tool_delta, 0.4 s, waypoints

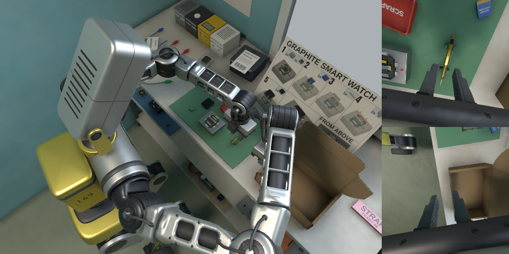R 175 773 342, 0 100 0, 69 0 72, 26. L 124 963 522, 0 100 0, 66 0 -75, 28. Base. Camera 1017, -4 86 50, 100 5 0

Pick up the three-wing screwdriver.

R501500500 L500500522499499499494 B501500500
